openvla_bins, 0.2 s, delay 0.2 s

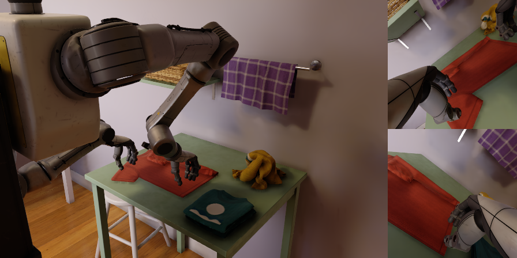R -36 182 1199, 4 91 41, 63 -34 69, 30, tips 15 28 134, 25 74 135, 6 73 135, -11 74 131. L -266 139 1301, 6 90 43, -63 37 -68, 36, tips 14 -25 135, 25 -77 136, 6 -76 135, -11 -77 131. Base. Camera 662, 0 -93 -36

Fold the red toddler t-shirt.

125 137 128 124 127 131 73 128 128 128 128 128 128 128 128 128 128 128 128 123 139 126 123 126 133 88 128 128 128 128 128 128 128 128 128 128 128 128 128 128 128
